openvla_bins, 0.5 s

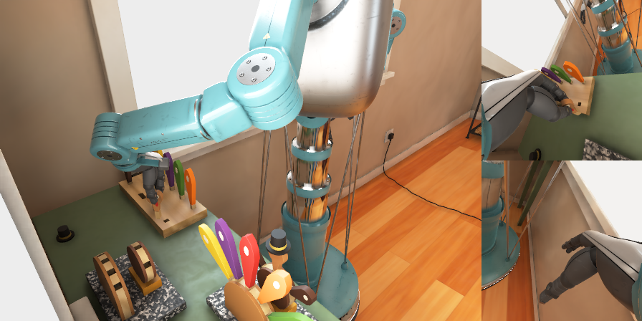R 312 -76 1398, 2 86 50, -100 -1 5, 96, tips 15 -12 123, 21 106 124, 4 106 125. L -194 78 772, 2 87 50, -7 50 -86, 8, tips 15 -34 124, 22 -56 126, 5 -57 125. Base. Camera 1336, -2 -86 -50

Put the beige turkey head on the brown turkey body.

128 128 128 128 128 128 255 128 128 128 128 128 128 128 128 128 127 128 110 126 64 90 0 128 128 128 128 128 128 128 128 128 128 128 128
